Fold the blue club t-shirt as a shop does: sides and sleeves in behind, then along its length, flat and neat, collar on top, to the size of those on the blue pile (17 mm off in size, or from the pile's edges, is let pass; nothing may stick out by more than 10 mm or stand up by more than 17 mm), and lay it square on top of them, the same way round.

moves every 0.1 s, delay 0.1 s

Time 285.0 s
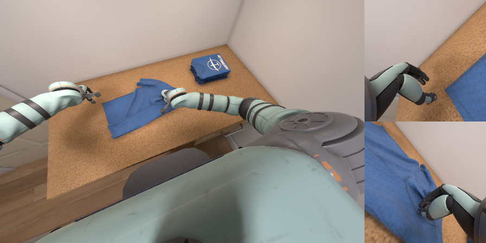C565 R481641351493599510449488585003t513532604i518547605m503547605e570597314 L390627344495600507551509415033t512483604i518438605m503438605e380564254

R498499503497500498500i500502500m500503500
R499499504497499498500t500491500i500505500m500505500
R498498504498499499500t500494500i500502500m500502500
R498499503498500499500t500490500i500507500m500506500
R499499503t500494500i500503500m500503500
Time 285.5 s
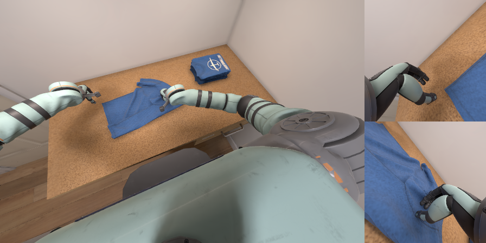C565 R480641353496600507448492585016t513524604i518553605m503553605e568596316 L390627344495600507551509415033t512483604i518438605m503438605e380564254

R499499503499500499500t500489500i500507500m500508500
R498499503t499493500i500504500m500503500
R498499503499499500500t499489499i500511500m500507500
R498499502t500493500i500507500m500503500
R498499502t500489499i500511499m500509500
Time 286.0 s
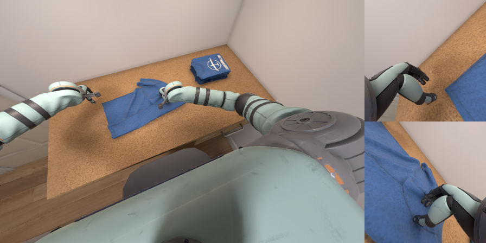C565 R479641355497600504447495585033t513514604i518560605m503560605e566595318 L390627344495600507551509415033t512483604i518438605m503438605e380564254

R498498503500500500500t500492500i500505500m500508500
R499498503t500489499i500507500m500513500
R499499503499500500500
R498499503t501489499i500510500m500509500
R498499503t501493500m500505500
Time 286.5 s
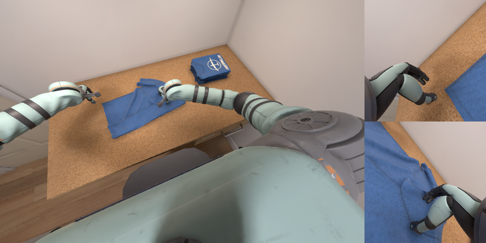C565 R478641357498600503447496585059t512501603i518571605m503573605e564594319 L390627344495600507551509415033t512483604i518438605m503438605e380564254

R499499503500500499500t500494500i500512499m500509500
R499498503t500502501
R498499503t500499501i500511498m500512499
R498499503t500501501i500503500m500507499
R499498503t500495500i500503500m500506500
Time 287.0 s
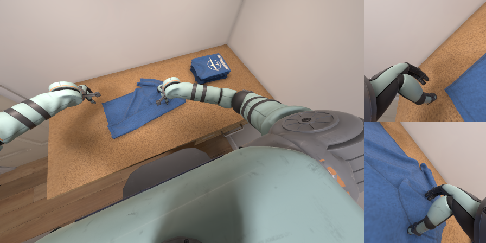C565 R477641359498600503447497585078t513495604i518587604m503585605e562593320 L390627344495600507551509415033t512483604i518438605m503438605e380564254

R499498502i500500501m500501501
Rt500496499
R500499500t500499500
hold
R501497499
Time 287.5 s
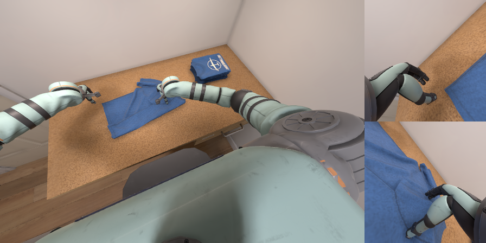C565 R476641360498600503447497585081t513490603i518589604m503589605e561593320 L390627344495600507551509415033t512483604i518438605m503438605e380564254

R501492499
R501487499e500493506
R500484499
R500483499
R501483500
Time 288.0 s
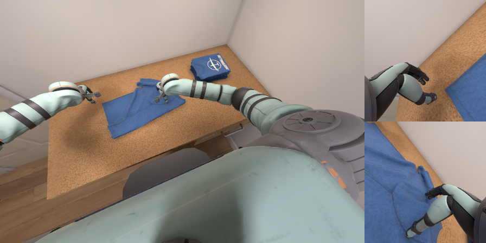C565 R476638360498600503447497585081t513490603i518589604m503589605e562591322 L390627344495600507551509415033t512483604i518438605m503438605e380564254

R501485500
R501490499
hold
hold
hold
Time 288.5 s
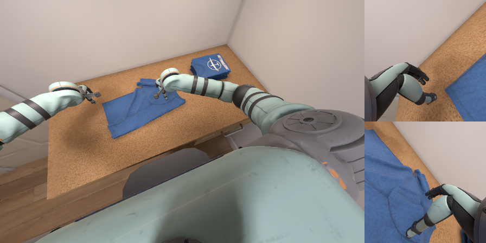C565 R476631360498600503447497585081t513490603i518589604m503589605e562589323 L390627344495600507551509415033t512483604i518438605m503438605e380564254

R499498500t500501500i500499500m500499500
R499497501500501501500t500502501i500498501m500498500 L501498500
R498496503499501502500t500508502i500494502m500496500 L502499500
R497495505499501502500t500504501i500496501m500498500 L502500500i500501500
R496494507500502503500t500505501 L503500500
R494494509500503504500t500512501i500494501m500497500 L504500501500500499500t501499500m500501500
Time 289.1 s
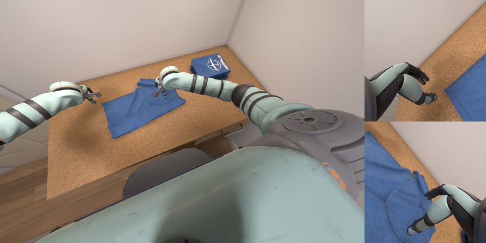C565 R475630362496600502448497585077t513495605i518584606m503586605e561589324 L390628345495600507551509415033t512483604i518438605m503438605e380564254

R492492511499504505500t500503500i500498500m500495500 L504501501
R491491513499505506500t500501499i500495499m500493500 L504501501499500500500
R490491514499505507500t500499499i500499499 L504502501499500500500t500495499i500503499m500502499
R488491516499505507500t500504499i500497499m500494500 L505503501t500498500i500502500m500501500
R487492517499505507500t499505500i500496500m500490500 L505503501t500494499i500504499m500502499
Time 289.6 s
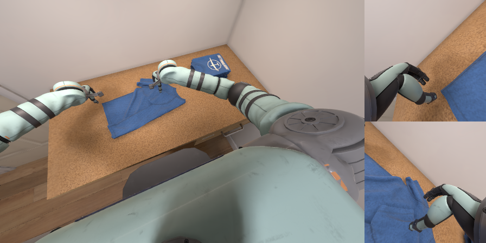C565 R469627368486599500455494589065t513501605i518578606m503579605e557588324 L392629345496600506551507415030t513482604i518439605m503439605e381565255

R486492517500505508500t499506500i500493500m500493500 L504503501499500499500t500500501i500500501m500501500
R485494516500506508500t500510500i500489500m500491500 L504504501t500497500i500502500m500501500
R484496516499506507500t500511500i500488500m500495500 L504504501t500491498i500506499m500503500
R484498516500505507500t500509500i500495500m500495500 L504504500499500500500t500501500i500501500m500501500
R484500515501505508500t500503500i500495500m500495500 L504505500t500503500m500501500
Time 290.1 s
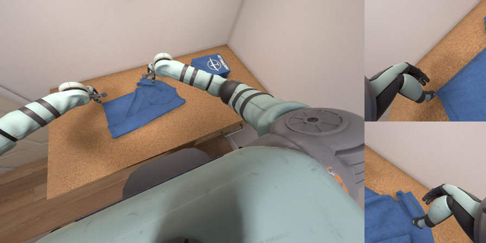C565 R460624378473596500466490594042t513512605i518566605m503567605e548587325 L394632347497600505551506414021t513476604i518444605m503442605e383567257

R483501514501505508500t500503500i500495500m500495500 L503505501
R483504513502505508500t500503500i500495500m500495500 L503505500499500500500t500501500i500500501m500501500
R484507513502505508500t500504500i500495500m500495500 L503506500499500499500t500496499i500503499
R485509512502505508500t500505500i500494500m500495500 L502506500t500499501i500502500
R487512510502505508500t500505500m500495500 L502506500t500496500i500504499m500501500
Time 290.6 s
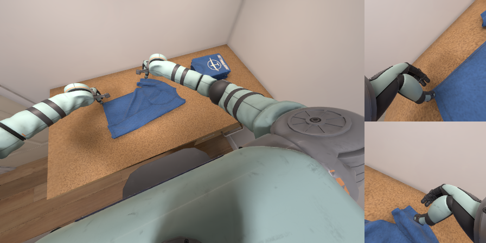C565 R450626387459591504477485596029t513518605i518559605m503560605e538586324 L396636347498600503552504414021t513477604i518444605m503443605e385569259

R490515509502505507500t500503499i500498499m500499499 L502506499499500500500t501490497i500508498m500504499
R494517506501503505500t501512497i500492498m500495499 L502505499t500499500i500501500m500500501
R498517503t500502500i501500500m500498500 L502505500t499503501i500497501m500501501
R500514501t500505499i500497500m500498500 L501504500m500500501
R501512500t499496501i500503501 L501503499500500500500t500502501i500499501
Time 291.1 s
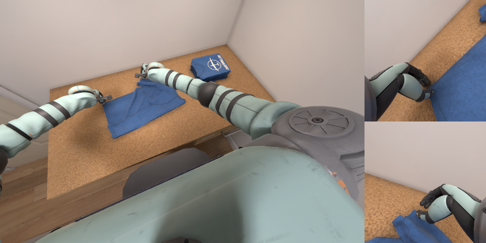C565 R445636392451587509485481597012t513528603i518551604m503554605e528585321 L396640347499600502551503414015t513473604i518447605m503445605e387571259

R502509500 L501502499t500501500i500499500
R502506499 L501501499499500500500
R502504498 L501501499
R502502499t500501500i500499500m500499500
Rt501506499i500496499 L501500500t501491498i500506499m500504499
